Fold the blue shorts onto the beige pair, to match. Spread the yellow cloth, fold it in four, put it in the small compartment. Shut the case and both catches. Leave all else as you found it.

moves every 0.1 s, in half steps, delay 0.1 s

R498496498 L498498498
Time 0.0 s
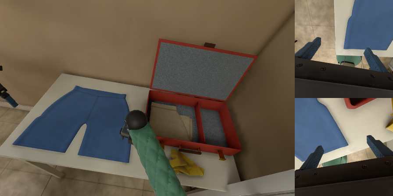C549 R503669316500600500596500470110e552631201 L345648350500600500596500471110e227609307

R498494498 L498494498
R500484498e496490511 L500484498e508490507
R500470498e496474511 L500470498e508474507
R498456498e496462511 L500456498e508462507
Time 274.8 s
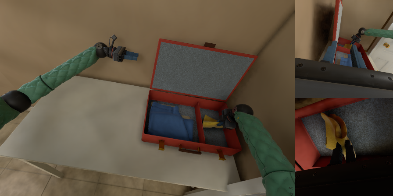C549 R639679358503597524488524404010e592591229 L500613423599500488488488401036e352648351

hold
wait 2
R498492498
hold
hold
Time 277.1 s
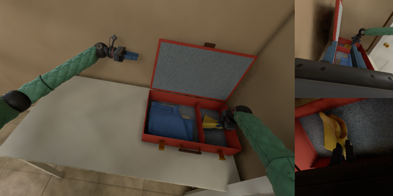C549 R638681356503597524490524404010e588578234 L500613423599500488488488401036e352649351

R489516480499494496500e512548497
R489518480501494496500e513550495
R491516479502492498500e509542494
R491518477502492498500e507538496
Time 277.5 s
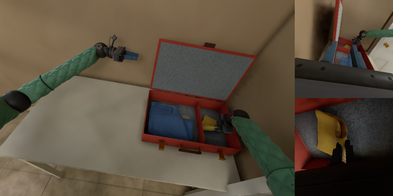C549 R637685353505597524495524403010e591583228 L500613423599500488488488401036e352649351

R491514479502492498500e506536499
R490514482501492496500e505534503
R492512483501492496500e504534499
R493510485503494497500e504532501
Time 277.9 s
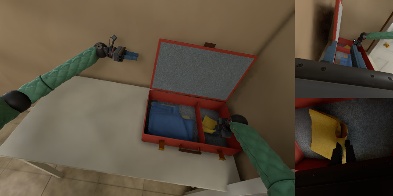C549 R635690349505597525502525403010e594589221 L500613423599500488488488401036e352649351

R495508487502494498500e501528506
R496502491
hold
hold
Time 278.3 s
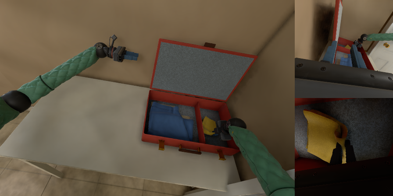C549 R635692347505596526505526404010e595591219 L500613423599500488488488401036e352649351

hold
R498496498500500500534
hold
hold
hold
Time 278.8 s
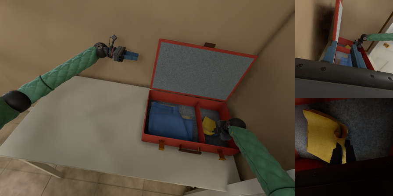C549 R635693347505596526505526403015e595591219 L500613423599500488488488401036e352649351

hold
hold
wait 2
R499488494498500498500
R497476488494500499500e498516517
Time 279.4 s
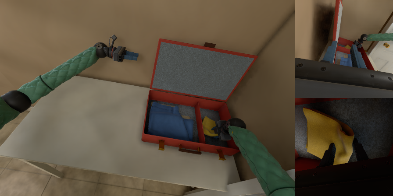C549 R635693347505596526505526403044e595591219 L500613423599500488488488401036e352649351

R497466486489502498500e499524513
R497462486487502499500e498524519
R496458493488504501500e494512528
R496454501488508501500e489498541
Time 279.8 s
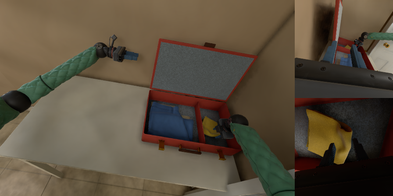C549 R635686345506598519504518402044e596593217 L500613423599500488488488401036e352649351

R496452509488512501500e485492551
R495450515488514503500e481488564
R494452520488514503500
R495456522490516502500
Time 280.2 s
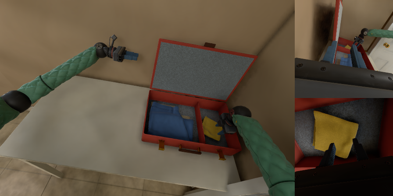C549 R634677347506599510495510401044e594590222 L500613423599500488488488401036e352649351

R495462522493516504500
R495464522493518506500
R493466524495518505500
R493470524495516505500
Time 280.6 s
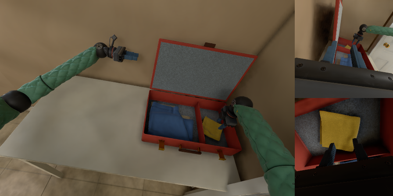C549 R633670353503600503481504402044e590586232 L500613423599500488488488401036e352649351

R491474523495516505500
R492478520497514503500
R493484516498510500500
hold
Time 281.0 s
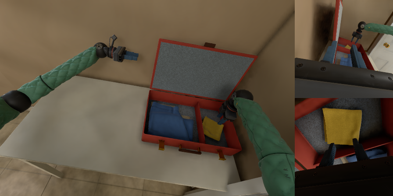C549 R632666358501600500472501404044e588586239 L500613423599500488488488401036e352649351

hold
hold
hold
R500506498500502500512
R500520498500506500500
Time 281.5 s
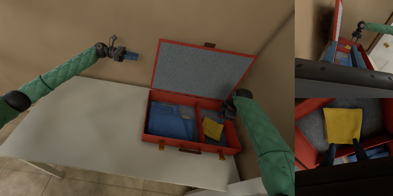C549 R632666358501600500471500404044e588585239 L500613423599500488488488401036e352649351

R502532498500510500500
R502536500500510500500
R502544500500512500500
R502546498500512500500e484532547
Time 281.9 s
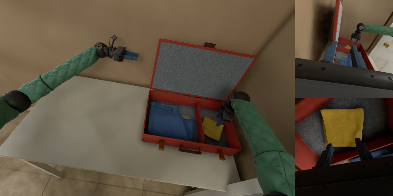C549 R633674358500600500465500406056e587590241 L500613423599500488488488401036e352649351

R503546497500512500500e484536547
R502544500500512500500e483542543
R502544498500512500500e484546540
R502542498500512500500e483542543
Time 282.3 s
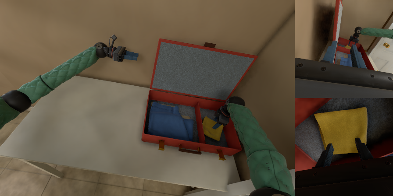C549 R634683358500600500458500409056e587593244 L500613423599500488488488401036e352649351

R502534498500510500500
R500526498500508500500
R499512496
hold
